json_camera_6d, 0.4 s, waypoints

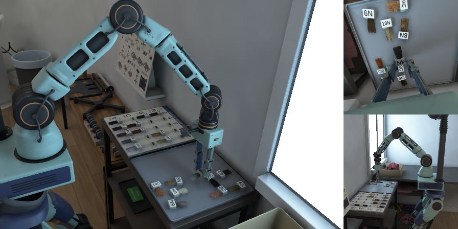R 109 192 1113, -6 87 49, -55 -43 71, 31. Base. Camera 760, 5 -87 -48
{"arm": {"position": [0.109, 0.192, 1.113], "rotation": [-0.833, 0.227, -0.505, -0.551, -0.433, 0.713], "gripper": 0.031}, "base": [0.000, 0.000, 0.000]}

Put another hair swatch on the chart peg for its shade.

{"arm": {"position": [0.061, 0.113, 1.236], "rotation": [-0.849, 0.207, -0.485, -0.524, -0.438, 0.730], "gripper": 0.000}, "base": [0.000, 0.000, 0.000]}
